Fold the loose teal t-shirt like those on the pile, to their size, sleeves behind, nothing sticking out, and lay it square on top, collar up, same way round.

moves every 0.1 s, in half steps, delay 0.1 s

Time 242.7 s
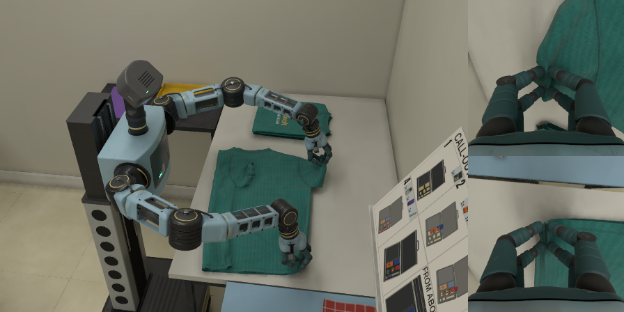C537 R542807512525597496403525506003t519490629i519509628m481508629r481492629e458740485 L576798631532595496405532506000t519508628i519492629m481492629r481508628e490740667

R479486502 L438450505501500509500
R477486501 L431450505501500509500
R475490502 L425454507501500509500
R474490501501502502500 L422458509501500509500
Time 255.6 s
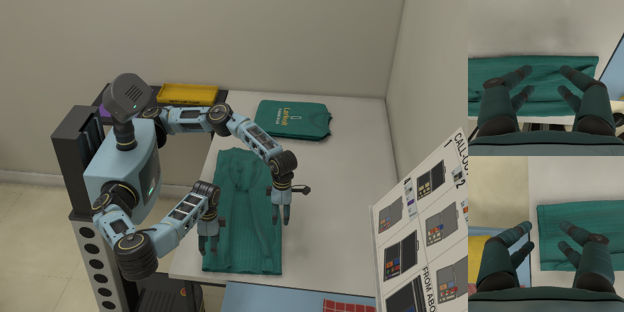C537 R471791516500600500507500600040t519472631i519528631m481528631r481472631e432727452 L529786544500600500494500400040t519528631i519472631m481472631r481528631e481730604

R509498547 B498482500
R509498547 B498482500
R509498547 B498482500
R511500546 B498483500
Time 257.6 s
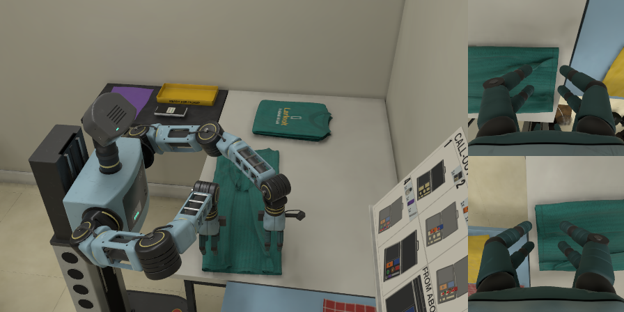C537 R472791517500600500507500600040t519472631i519528631m481528631r481472631e446721447 L521786515499600500494500400040t519528631i519472631m481472631r481528631e473730576

R501498509 B500497500
hold
R499500506
hold
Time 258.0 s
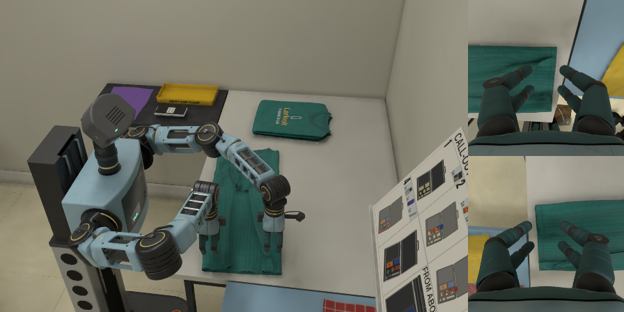C537 R472791517500600500507500600040t519472631i519528631m481528631r481472631e447721447 L521786514500600500494500400040t519528631i519472631m481472631r481528631e473730575

hold
hold
hold
R498500501
R497506502 L498506501
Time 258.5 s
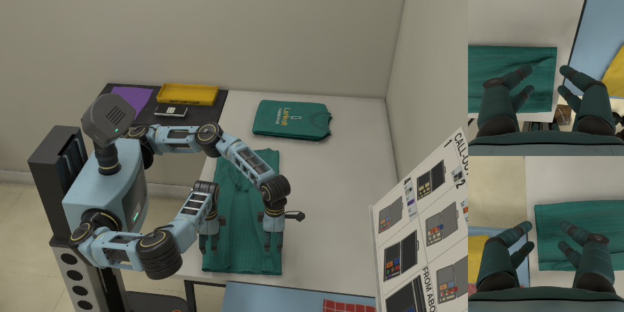C537 R472791518500600500507500600040t519472631i519528631m481528631r481472631e447721447 L521786514500600500494500400040t519528631i519472631m481472631r481528631e473730575

R495512503 L499516503
R494524506 L499530503
R494534506 L501542504
R493542507 L502550503
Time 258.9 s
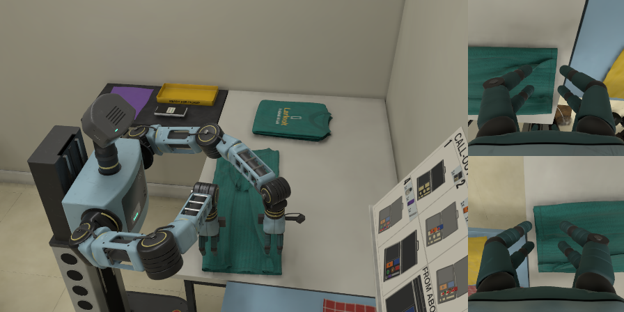C537 R471794518500600500507499600040t519472631i519528631m481528631r481472631e447721447 L521789515499600500494500400040t519528631i519472631m481472631r481528631e473731575

R493544504e509504513 L502552503
R495544503e507498514 L499554503
R497544502e506488520 L499554503
R497544502e506486523 L497554502
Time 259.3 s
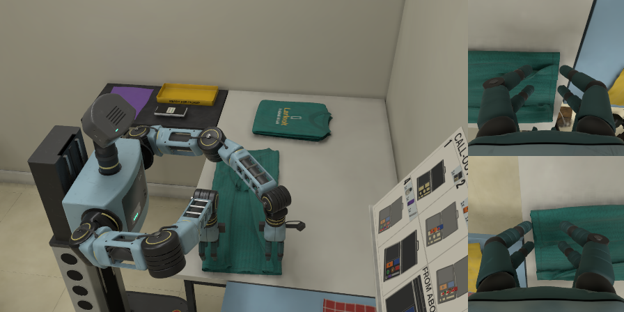C537 R471801519500600500507500600040t519472631i519528631m481528631r481472631e449722449 L522798515499600500494500400040t519528631i519472631m481472631r481528631e474735575

R497544502e507486524 L498554501
R498544501e506486527 L498554501
R498542501e507488529 L498552501
R497536499498500501500e507490524 L497544502
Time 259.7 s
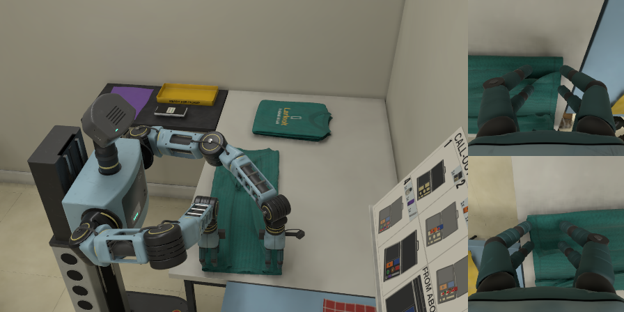C537 R470808519500600500507500600040t519472631i519528631m481528631r481472631e450720453 L522807515499600500494500400040t519528631i519472631m481472631r481528631e475739574

R497526499e506494520 L497532502
R498516501e503496512 L497518502
hold
R498502501
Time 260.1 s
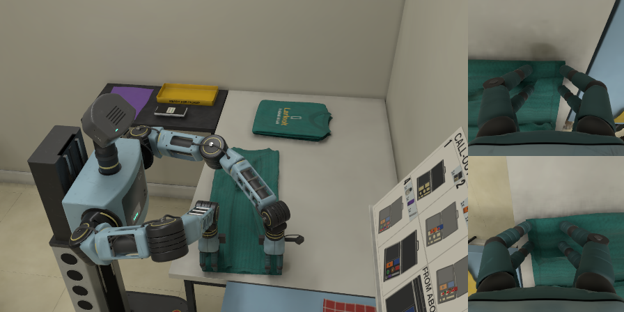C537 R470812519500600500507500600040t519472631i519528631m481528631r481472631e451718456 L522812515499600500494500400040t519528631i519472631m481472631r481528631e475742574

hold
hold
Lm500499500
Rt499500500 L498502501
hold
L498504501
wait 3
Ri500501500 Lm500499500
Rt501500501
Lt500501500
hold
hold
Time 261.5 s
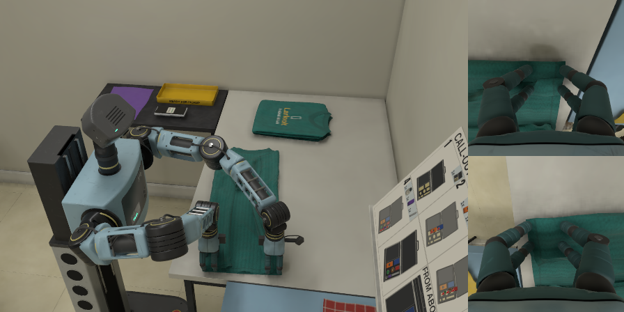C537 R470813519500600500507500600040t519472631i519528631m481528631r481472631e451718457 L522812515499600500494500400040t519528631i519472631m481472631r481528631e475743574

hold
Rt500500499
R498502501
hold
Lm500498501r500501500
R498502501
hold
hold
R500502500i500500501
Ri500500501 Lt500499500
Ri500499500
R498502501t499499501i500500499
hold
Lm500499500
hold
hold
Ri500500501 Lt500501500
Rt500499500
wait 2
